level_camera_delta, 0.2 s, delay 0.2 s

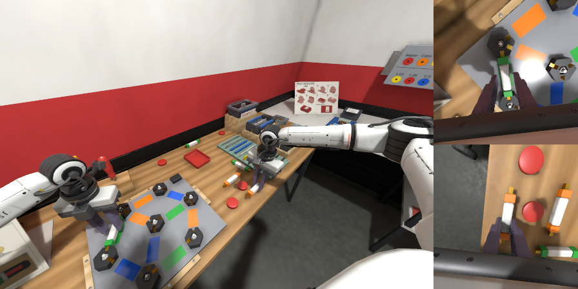R 182 511 425, -1 100 0, -68 0 73, 19. L -344 489 237, 0 100 0, 97 0 22, 35. Base. Head -26 34. Camera 546, 0 57 82, 100 0 0

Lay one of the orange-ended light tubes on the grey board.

R442454476501473500490 L493442446500473499506 B500500500
